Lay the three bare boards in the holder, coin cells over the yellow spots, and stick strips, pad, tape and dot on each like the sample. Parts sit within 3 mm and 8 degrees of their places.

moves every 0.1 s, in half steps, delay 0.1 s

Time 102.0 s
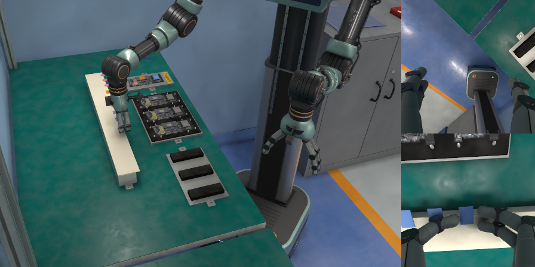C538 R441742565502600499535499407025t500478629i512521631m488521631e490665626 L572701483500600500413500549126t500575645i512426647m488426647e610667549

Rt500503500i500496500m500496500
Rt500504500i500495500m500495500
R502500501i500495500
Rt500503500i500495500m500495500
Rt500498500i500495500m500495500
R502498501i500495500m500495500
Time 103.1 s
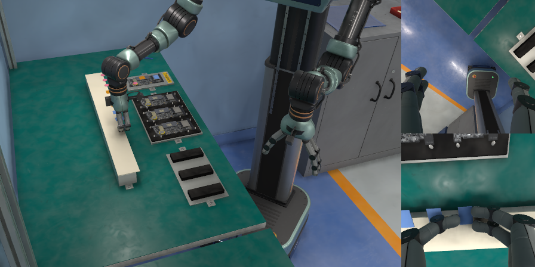C538 R441742565502600499535499406015t500480629i512513631m488513630e490665626 L572701482500600500413500549126t500575645i512426647m488426647e610667549

Ri500497499
hold
Rt500503499m500497499
hold
hold
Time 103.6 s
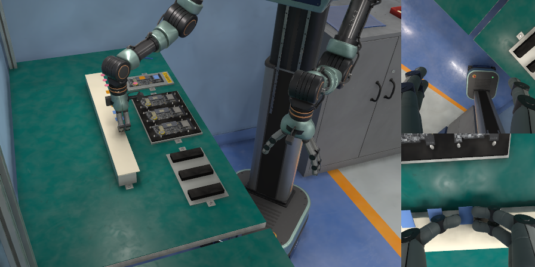C538 R441741565502600499535499407015t500481629i512513631m488513631e490665626 L572701483500600500413500549126t500575645i512426647m488426647e609667549

R512488505500510500500
R525476508500522500500t500502499i500498499
R550474516500542502500m500498499
R574484525499558502500
R590496531498568500500
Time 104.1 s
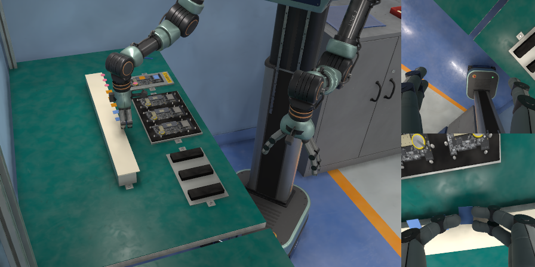C538 R446738567501600499521499402015t500481630i512513631m488513631e492667631 L572701483500600500413500549126t500575645i512426647m488426647e609667549

R592502530498572500500
R587506527500572500500
R587510527500572500500
R590512529498574500500
R590512529499572502500
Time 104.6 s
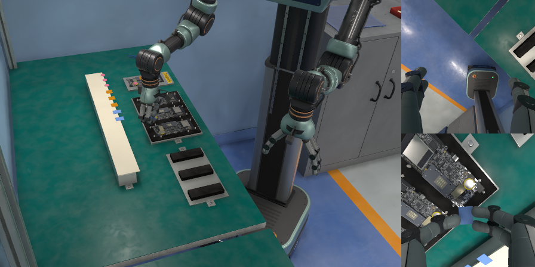C538 R468739575499600498459498409015t500481630i512513631m488513631e508672645 L572701483500600500413500549126t500575645i512426647m488426647e609667548

R590514531499572502500
R587514527498570500500
R577516526500564500500
R567520522500556500500
R543522514500538500500
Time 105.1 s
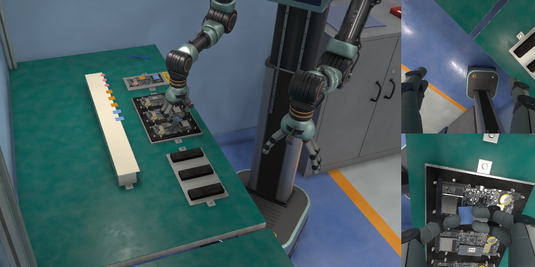C538 R490743582497600498414496449015t500481630i512513631m488513631e530673652 L572701483500600500413500549126t500575645i512426647m488426647e609667548

R522520507500520500500
R507512504
R503506503500502500500
hold
hold
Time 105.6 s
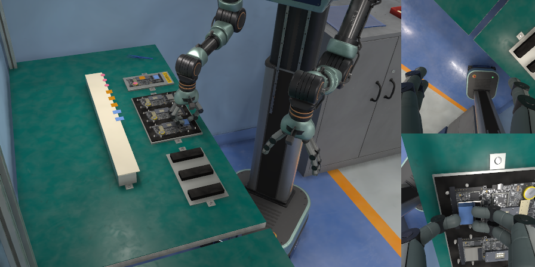C538 R496747584496600499406496466015t500481630i512513631m488513631e537673653 L572701483500600500413500549126t500575645i512426647m488426647e609667548

R502502500498496500500
R500506500498494500500
R500506500
R500502500t500502499i500499500
Rt500501500m500499500
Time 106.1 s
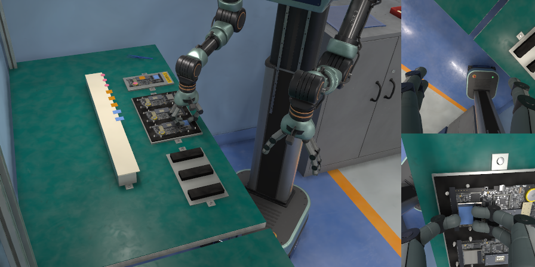C538 R496749584496600499407496464015t500481630i512513631m488513631e536673653 L572701483500600500413500549126t500575645i512426647m488426647e609667548

R500500502t500499500i500501500m500501500
Rt500498500i500502500m500502500
hold
Rt500498500i500502500m500502500
Rt500497500i500504500m500503500
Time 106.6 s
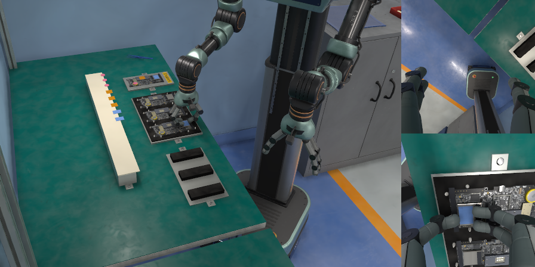C538 R496749584496600498407496464018t500479630i512514631m488514631e536673653 L572701483500600500413500549126t500575645i512426647m488426647e609667548

R502498501t500499500
R504498501i500504500
Ri500503500m500502500
R502496501t500501500m500502500
R500494502i500501500
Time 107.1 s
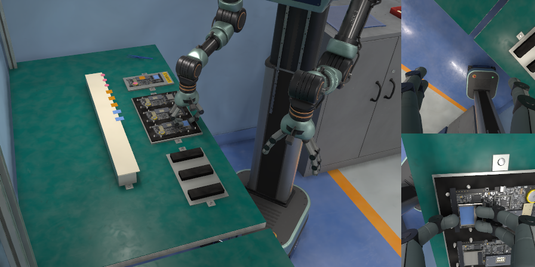C538 R496749584496600498407496464023t500478630i512518631m488517631e537673653 L572701483500600500413500549126t500575645i512426647m488426647e609667548

R500492502t500502500
hold
hold
hold
R509498504503500495500
R518496506505500488500
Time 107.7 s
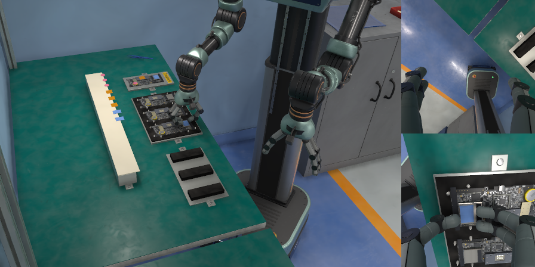C538 R496748584496600498407496464022t500480630i512519631m488519631e537673653 L572701483500600500413500549126t500575645i512426647m488426647e609667548

R522496507505500486500
R520498507505500486500
R516502506
R509504504501500496500
R504506501
